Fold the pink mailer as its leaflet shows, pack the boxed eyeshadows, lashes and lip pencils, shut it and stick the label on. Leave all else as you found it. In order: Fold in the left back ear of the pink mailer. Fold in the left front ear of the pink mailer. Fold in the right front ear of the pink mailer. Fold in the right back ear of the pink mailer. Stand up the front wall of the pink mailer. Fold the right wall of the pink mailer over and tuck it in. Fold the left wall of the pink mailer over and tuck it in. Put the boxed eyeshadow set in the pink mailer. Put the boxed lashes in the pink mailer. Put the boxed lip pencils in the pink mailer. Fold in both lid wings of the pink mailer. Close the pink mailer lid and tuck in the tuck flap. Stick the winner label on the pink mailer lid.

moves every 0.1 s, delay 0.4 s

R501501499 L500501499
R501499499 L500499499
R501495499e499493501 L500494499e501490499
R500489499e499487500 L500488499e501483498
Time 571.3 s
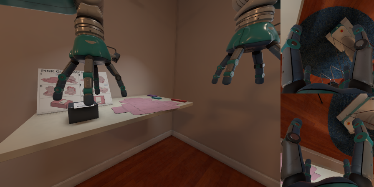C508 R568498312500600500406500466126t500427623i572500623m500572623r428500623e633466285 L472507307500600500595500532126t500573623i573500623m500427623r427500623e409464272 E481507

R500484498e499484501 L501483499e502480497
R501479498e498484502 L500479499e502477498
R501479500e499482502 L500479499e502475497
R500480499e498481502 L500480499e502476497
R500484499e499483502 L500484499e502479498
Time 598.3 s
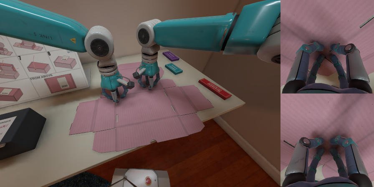C546 R508572337500600500481500598023t500481623i518500623m500518623r481500623e550506284 L474573317500600500519500402025t500519623i519500623m500481623r481500623e403494293 E502546

hold
Ri506500502
hold
Rm500507502 Lt500499500i499500500m500501500r502500500
L498491500501499498500t500495500i495500500m500505500r505500500
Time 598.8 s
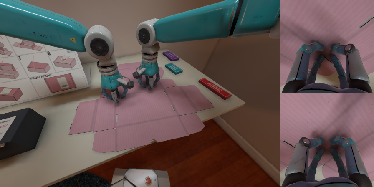C546 R508572337500600500482500598023t500481623i518500623m500518623r481500623e552498288 L474573317500600500519500402025t500519623i519500623m500481623r480500623e403494293 E502546

R497509499i507500502 L499475501501498496500
Rr497500501 L500469504502497492500t500495500i495500500m500505500r505500500
L499473505504495487500t500495500i495500500m500505500r505500500
L498478505505493484500t500495500i495500500m500505500r505500500
L498479506505493482500t500495500i495500500m500505500r505500500
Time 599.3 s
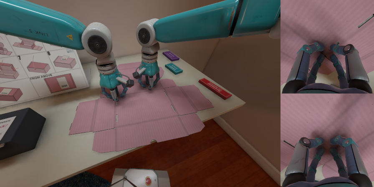C546 R508572337500600500482500598024t500481623i518500623m500519623r481500623e551498288 L474570317502600500520500402020t500517623i517500623m500483623r483500623e402493293 E502546

L498479506504493482500t500495500i494500500m500505500r506500500
Rm500507503 L497479506505493482500t500495500i494500500m500505500r506500500
L482490505506492483500t500495500i494500500m500506500r506500500
Ri507500503 L460503505506492484500t500495499i494500499m500506499r506500499
L450516505505492486500t500494497i491500496m500507496r508500496
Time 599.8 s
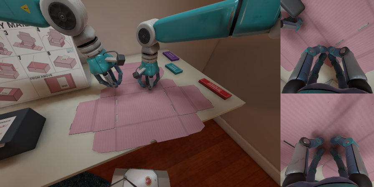C546 R508572337500600500482500598025t500481623i519500623m500519623r481500623e551498288 L475555319527596510530501405006t500509623i510500624m500490623r489500623e388488290 E502546

L451526505505493489500t500493496i490500495m500508495r509500495
L458536504504495492500m500508496r509500495
L466544503502497495500
Rt500498501 L479542502
L495534502500500499500m500508496
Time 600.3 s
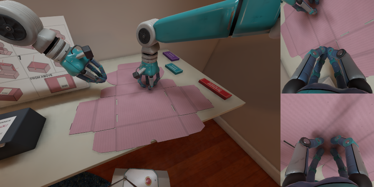C546 R508572337500600500482500598025t500481623i519500623m500519623r481500623e552499288 L460554322550583525544500410000t500506624i507500625m500493624r493500625e368489275 E502546

L503521502t500494497i491500495r508500496
L503511501
Li492500495
Lm500507496
Lt500495497
